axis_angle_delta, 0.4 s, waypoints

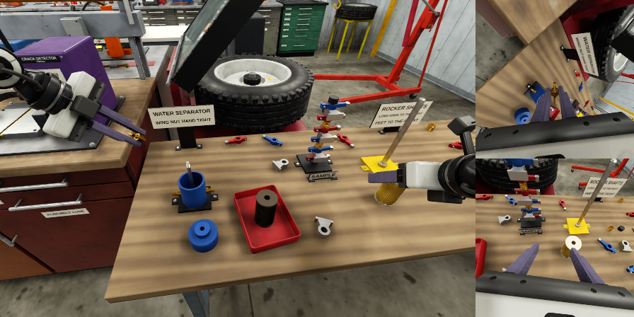R 600 -251 139, 66 12 -75, 17 -99 0, 82. L 507 382 213, 51 -33 -80, 83 -5 56, 20. Base. Head 15 41. Camera 151 22 526, 72 20 -66, 26 -96 0

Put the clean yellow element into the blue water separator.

right position: 3.0 -5.2 -0.6; rotation: -0.03 -0.06 -1.00 6.5
left position: 0.0 0.0 0.0; gripper: 0.0
base: 0.0 0.0 0.0
head: -0.1 -0.1
